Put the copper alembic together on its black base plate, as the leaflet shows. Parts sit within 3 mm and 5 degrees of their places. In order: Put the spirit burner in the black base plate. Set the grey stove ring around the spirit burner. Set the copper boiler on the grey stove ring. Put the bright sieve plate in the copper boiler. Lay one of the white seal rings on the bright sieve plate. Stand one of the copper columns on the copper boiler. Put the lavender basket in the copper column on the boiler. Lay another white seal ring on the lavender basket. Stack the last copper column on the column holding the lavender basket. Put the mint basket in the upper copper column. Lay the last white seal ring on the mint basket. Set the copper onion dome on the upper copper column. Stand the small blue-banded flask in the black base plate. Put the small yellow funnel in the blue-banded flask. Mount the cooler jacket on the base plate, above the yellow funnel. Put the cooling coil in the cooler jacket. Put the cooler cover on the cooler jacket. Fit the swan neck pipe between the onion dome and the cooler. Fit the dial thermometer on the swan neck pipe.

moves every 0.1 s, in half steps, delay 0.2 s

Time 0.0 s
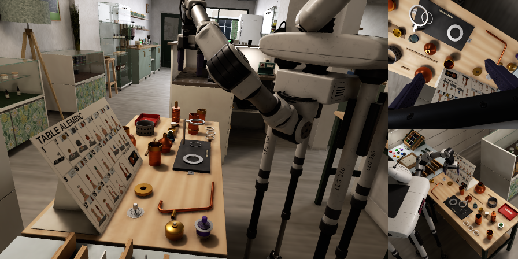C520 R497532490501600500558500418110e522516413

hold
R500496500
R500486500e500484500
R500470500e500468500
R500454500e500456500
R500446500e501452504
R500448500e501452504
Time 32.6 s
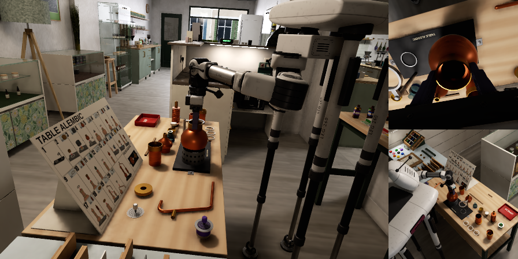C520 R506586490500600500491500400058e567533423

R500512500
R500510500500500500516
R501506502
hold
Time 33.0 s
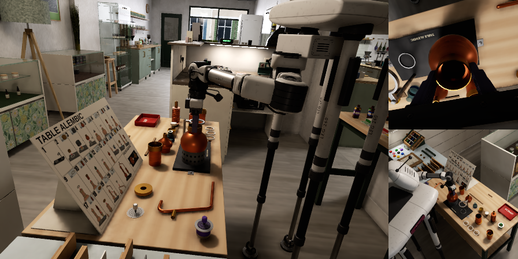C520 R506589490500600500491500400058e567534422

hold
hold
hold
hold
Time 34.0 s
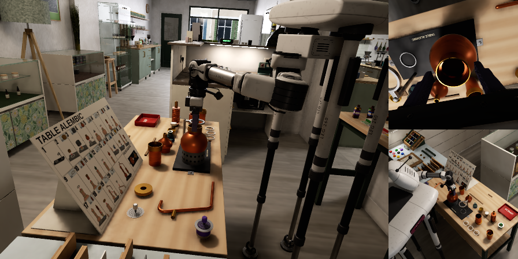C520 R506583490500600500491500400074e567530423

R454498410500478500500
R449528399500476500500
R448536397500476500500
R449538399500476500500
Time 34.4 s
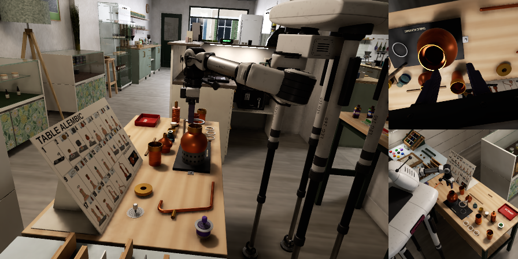C520 R498577475500600500504500400036e571529421

R449536399498476501500
R449538399498476501500
R448538397498476501500
R449538399500476500500
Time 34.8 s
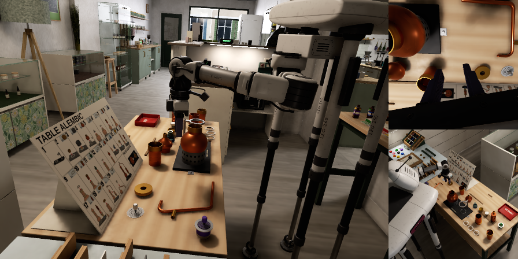C520 R487584455500600500521500402036e572533421

R446538398498476501500
R447538400498476501500
R447538400498476501500
R449538399500476500500
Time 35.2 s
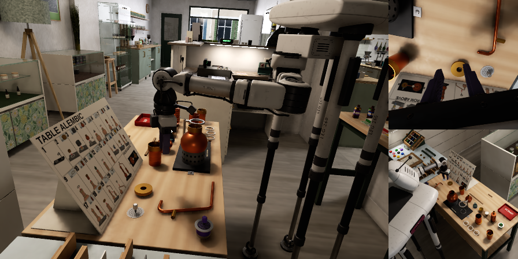C520 R477592435500600501537500407036e566536423

R447542400498476501500
R453554411498478501500
R459568426498482501500
R474568454
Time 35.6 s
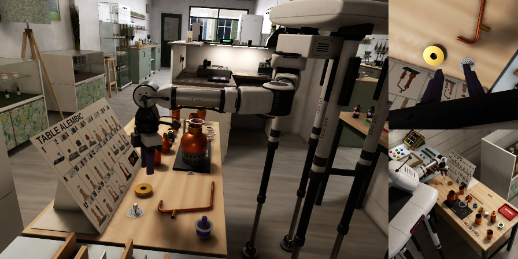C520 R466599415500600501552501414036e555540427

R486558478497496500500
R496534495
hold
hold
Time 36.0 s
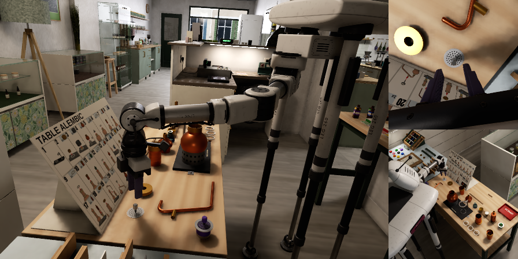C520 R462611407500600500557500418036e549545431

hold
R500510500
R500522500
R500534500
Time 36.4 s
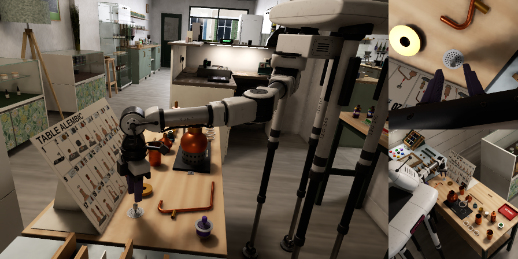C520 R462612407500600500557500418036e549545431

R499536498
R499532498
R500526500
hold
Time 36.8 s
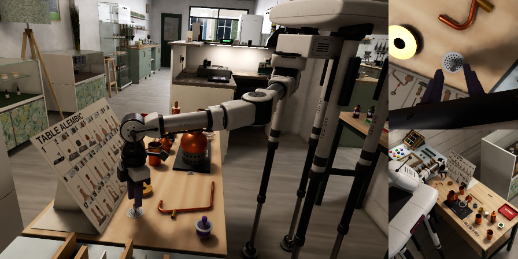C520 R462619406500600500557500418036e548548432

R500504500
hold
R500500500500498500474
hold
hold
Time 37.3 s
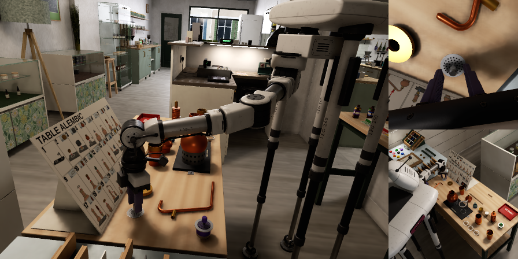C520 R462621407500600500557500418036e548549432

hold
hold
R500500500500500500496
hold
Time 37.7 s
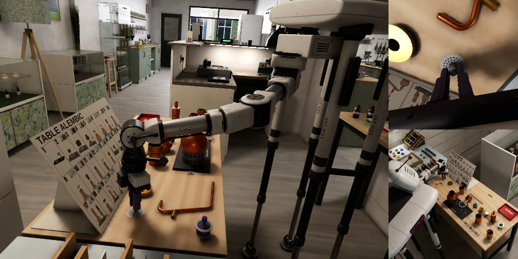C520 R462621407500600500558500418013e548549432

R500500500500500500496
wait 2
R500478503
R504456509500502500500
R516436533500508500500
R531432559500516500500e554476468
R542434581500520500500
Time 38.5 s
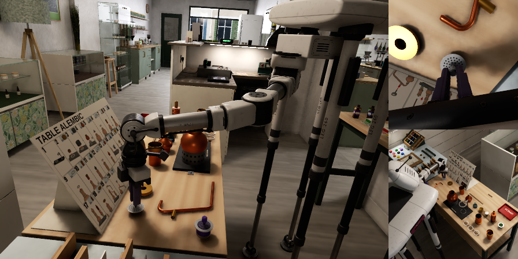C520 R463614409500600500556500417013e551546430

R546442590501522502500
R548448596502522499500
R548446596502522499500
R548448596502522499500
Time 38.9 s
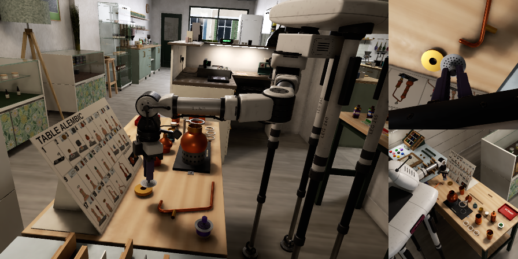C520 R472602426499600499544500410013e564541424

R549448595502524499500
R549448595502524499500
R548448596502524499500
R548448596502522499500
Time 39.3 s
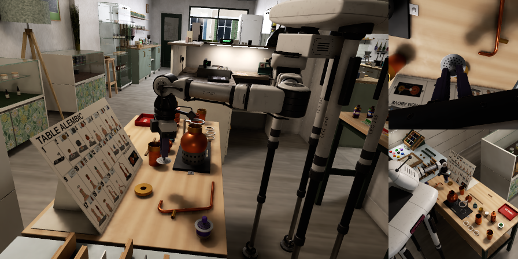C520 R482592445500600499529500404013e570536421

R548446596502522499500
R548446596500522500500
R548448596500524500500
R548448596502524499500
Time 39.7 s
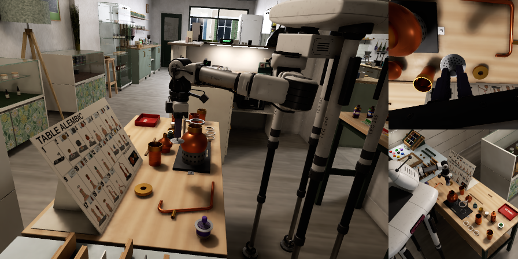C520 R492581464500600499514500401013e572530421

R548452596502522499500
R547466595502522499500
R543486590502520499500
R529514560502514499500
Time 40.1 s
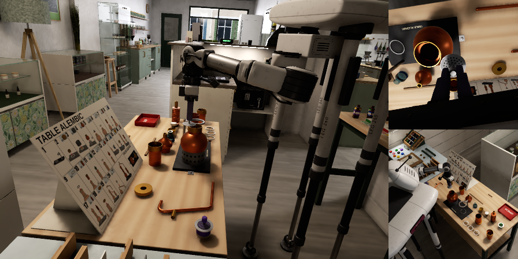C520 R502572482499600499498499400013e570525422

R514534529e487524502
R503530508502502499500
R500514503
hold
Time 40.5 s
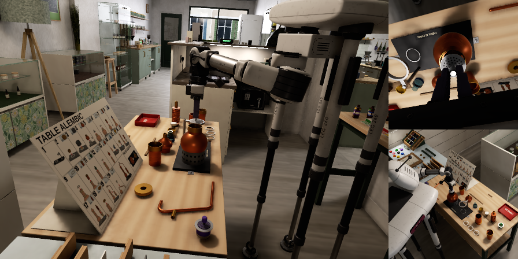C520 R506577490500600500492500400013e566528423

hold
hold
R499506498
R500512500
R500518500
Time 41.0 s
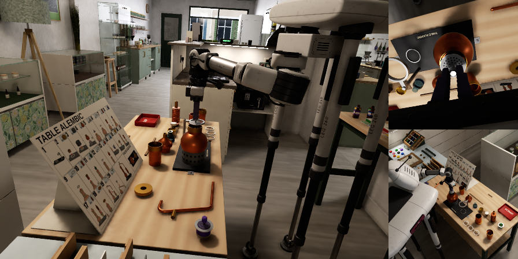C520 R506577490500600500492500400013e566528423

R500518500
R500520500
R500522500
R500520500
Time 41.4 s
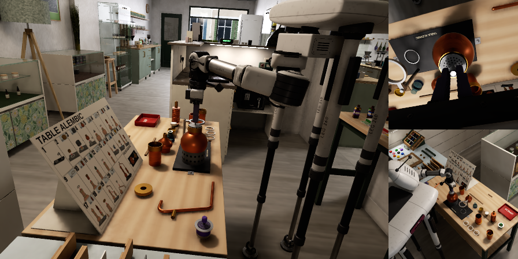C520 R506580490500600500492500400013e566530423

R500516500500500500513
R500510500
hold
hold
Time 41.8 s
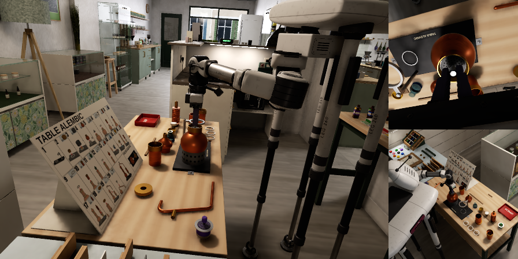C520 R506584490500600500492500400013e566532423

R500500500
hold
hold
hold
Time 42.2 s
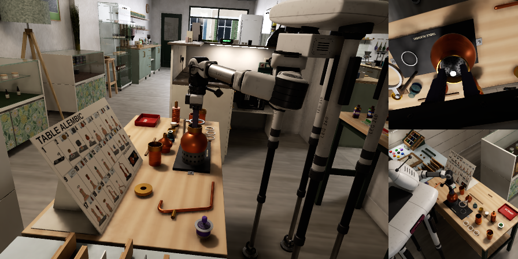C520 R506584490500600500492500400026e566532423

R500480500
R503462508500500500484
R510458535
R522470568
R530490592
R532506602
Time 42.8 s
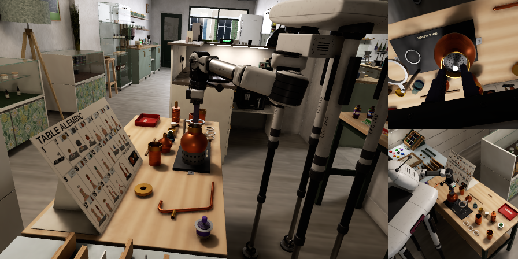C520 R507578494500600500492500400025e562527424

R535516606
R535516606
R535516606
R535518606
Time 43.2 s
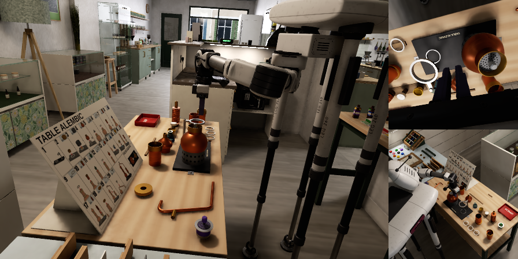C520 R514579515500600499492499400010e547525432

R534522604
R532526602
R532538598
R531552591
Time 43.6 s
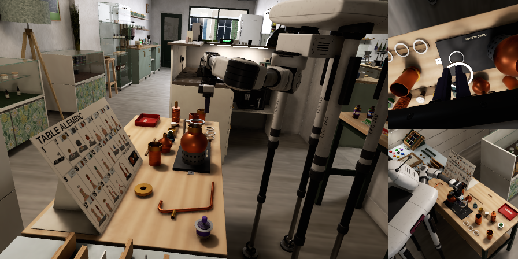C520 R522584538500600499492499400010e529524448

R526572577
R520586562503500500500e455550567
R515596544e468560548
R508596529
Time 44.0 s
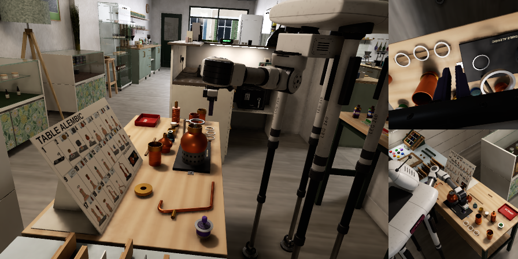C520 R527595552500600499492499400010e516529464

R505578514
R502558506
R498528501
R500510500
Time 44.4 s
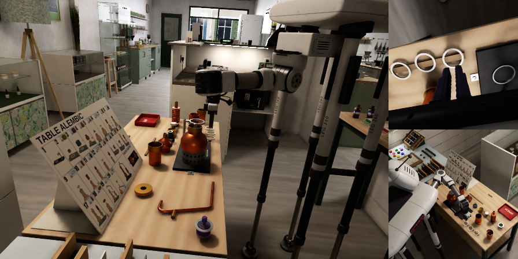C520 R529612557500600500492500400010e514538469

hold
hold
hold
R499510498
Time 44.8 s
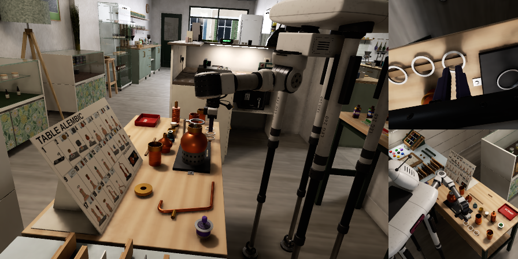C520 R529615557500600500492500400010e514539469

R499522498
R499536498
R500540500
R500538500
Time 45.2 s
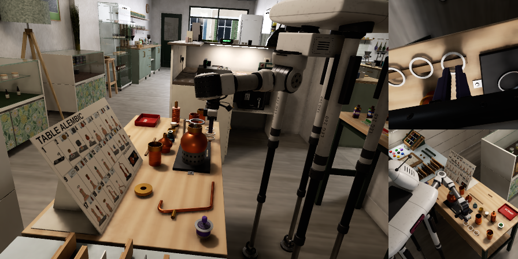C520 R529619557500600500492500400010e514541469

R500528500500500500512
R500516500
hold
hold
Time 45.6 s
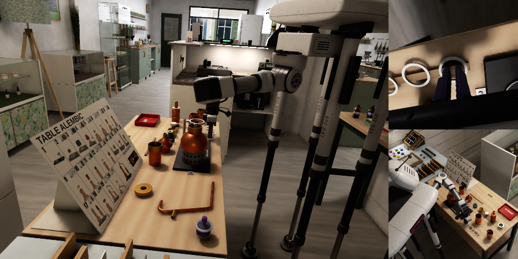C520 R529625557500600500492500400010e514544470

hold
hold
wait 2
R500478500
R499452498e501480492
